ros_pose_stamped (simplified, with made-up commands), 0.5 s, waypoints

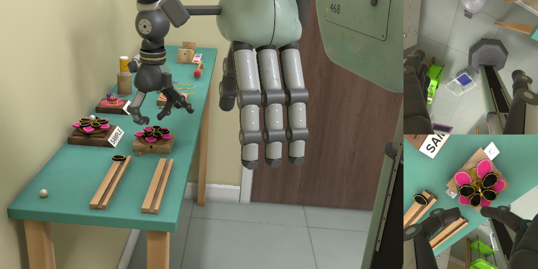R 416 -334 76, -1 -2 -100, -85 -52 2, 27, tips 0 -23 129, 23 102 129, 0 21 131, -23 103 129. L 405 269 311, 0 0 -100, 0 -100 0, 126, tips 0 76 145, 23 -74 147, 0 -74 147, -23 -74 147. Base. Camera 570 704 488, -24 -89 -39, -97 24 4
right_pose: {position: {x: 0.4161, y: -0.3343, z: 0.0757}, orientation: {x: 0.872, y: -0.489, z: 0.000, w: 0.012}}
right_gripper: {position: 0.0271}
right_thumb: {thumb_x: 0.0000, thumb_y: -0.0234, thumb_z: 0.1288}
right_index: {index_x: 0.0230, index_y: 0.1023, index_z: 0.1293}
right_middle: {middle_x: 0.0000, middle_y: 0.0214, middle_z: 0.1307}
right_ring: {ring_x: -0.0230, ring_y: 0.1027, ring_z: 0.1290}
left_pose: {position: {x: 0.4048, y: 0.2687, z: 0.3106}, orientation: {x: 1.000, y: 0.000, z: -0.001, w: 0.000}}
left_gripper: {position: 0.1261}
left_thumb: {thumb_x: 0.0000, thumb_y: 0.0758, thumb_z: 0.1449}
left_index: {index_x: 0.0230, index_y: -0.0741, index_z: 0.1465}
left_middle: {middle_x: 0.0000, middle_y: -0.0741, middle_z: 0.1465}
left_ring: {ring_x: -0.0230, ring_y: -0.0741, ring_z: 0.1465}
base: {forward: 0.0000, left: 0.0000, turn_left: 0.000}

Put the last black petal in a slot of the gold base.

right_pose: {position: {x: 0.4544, y: -0.3092, z: 0.0770}, orientation: {x: 0.519, y: -0.855, z: -0.003, w: 0.002}}
right_gripper: {position: 0.0274}
right_thumb: {thumb_x: 0.0000, thumb_y: -0.0239, thumb_z: 0.1289}
right_index: {index_x: 0.0230, index_y: 0.1024, index_z: 0.1300}
right_middle: {middle_x: 0.0000, middle_y: 0.0207, middle_z: 0.1306}
right_ring: {ring_x: -0.0230, ring_y: 0.1024, ring_z: 0.1292}
left_pose: {position: {x: 0.4045, y: 0.2685, z: 0.3110}, orientation: {x: 1.000, y: 0.000, z: -0.001, w: 0.000}}
